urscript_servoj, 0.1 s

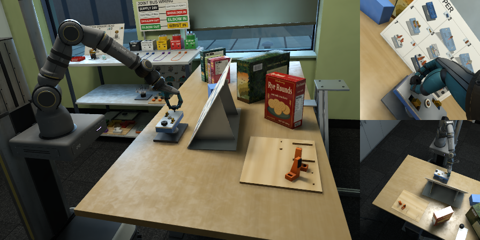R joints -36 25 0 107 -49 19 69, 486 266 104, 1 3 -100, 99 17 1, 19, tips 12 22 105, 19 54 105, 5 53 105. Torso joints 469. Base. Camera 891 -880 586, -29 86 -41, 96 28 -9
servoj([-0.6232, 0.4405, -0.0058, 1.8617, -0.8502, 0.3321, 1.2025])
rq_move(194)
set_thumb([0.012, 0.022, 0.105])
set_index([0.019, 0.054, 0.105])
set_middle([0.005, 0.053, 0.105])
set_torso([0.469])
set_base([0.000, 0.000, 0.0000])

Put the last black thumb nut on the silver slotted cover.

servoj([-0.6375, 0.4555, -0.0234, 1.8618, -0.8667, 0.3175, 1.2248])
rq_move(241)
set_thumb([0.013, 0.033, 0.102])
set_index([0.018, 0.048, 0.103])
set_middle([0.005, 0.050, 0.104])
set_base([0.000, 0.000, -0.0005])
